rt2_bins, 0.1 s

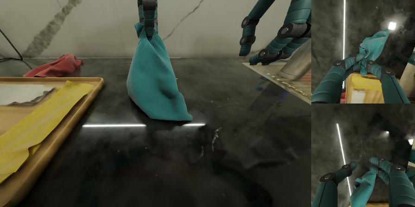R 409 -193 992, 1 -1 -100, -100 0 -1, 30, tips 0 -24 145, 12 23 146, -12 23 146. L 460 13 1024, 0 -1 -100, -100 -9 0, 0, tips 0 4 145, 12 -6 148, -12 -11 146. Base. Head 0 42. Camera 192 0 1052, 74 0 -67, 0 -100 0

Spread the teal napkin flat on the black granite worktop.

0 128 128 128 128 128 128 194 128 128 128 128 128 128 128 128 128 131 124 125 127 128 130 255 128 128 128 128 128 128 128 128 128 128 128 128 128 128
